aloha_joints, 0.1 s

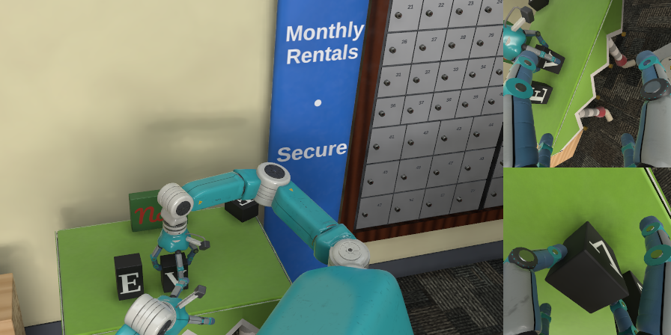R joints 116 55 -69 95 -83 98 -162, 563 -155 672, 7 -3 -100, 66 75 2, 62, tips 0 -38 123, 76 0 122, 0 38 123, -76 0 122. L joints 88 54 -16 137 -84 85 -66, 394 74 770, 19 -72 -67, -97 -25 0, 126, tips 0 73 123, 73 0 123, 0 -73 123, -73 0 123. Torso joints 47. Camera -173 897 1769, 38 -76 -53, -88 -47 4
[1.528, 0.940, -0.271, 2.395, -1.460, 1.482, -1.146, 1.00, 0.000, 0.073, 0.123, 0.073, 0.000, 0.123, 0.000, -0.073, 0.123, -0.073, 0.000, 0.123, 2.030, 0.962, -1.205, 1.661, -1.446, 1.715, -2.821, 0.49, 0.000, -0.038, 0.123, 0.076, 0.000, 0.122, 0.000, 0.038, 0.123, -0.076, 0.000, 0.122, 0.047]

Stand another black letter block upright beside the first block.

[1.529, 0.940, -0.271, 2.395, -1.460, 1.482, -1.145, 1.00, 0.000, 0.073, 0.123, 0.073, 0.000, 0.123, 0.000, -0.073, 0.123, -0.073, 0.000, 0.123, 2.029, 0.962, -1.207, 1.665, -1.447, 1.714, -2.819, 0.50, 0.000, -0.040, 0.123, 0.075, 0.000, 0.122, 0.000, 0.039, 0.123, -0.076, 0.000, 0.122, 0.047]
